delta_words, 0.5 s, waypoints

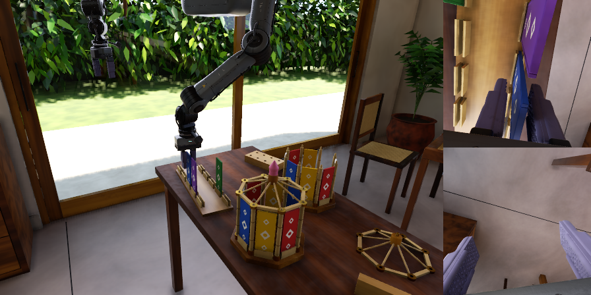R -556 182 1365, 0 100 0, 84 0 -54, 94. L -129 486 1014, 0 100 0, -92 0 -39, 26. Base. Camera 600, 0 38 93, 100 -1 0

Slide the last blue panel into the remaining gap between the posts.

R right 0 L up 3 close 25 B500500500
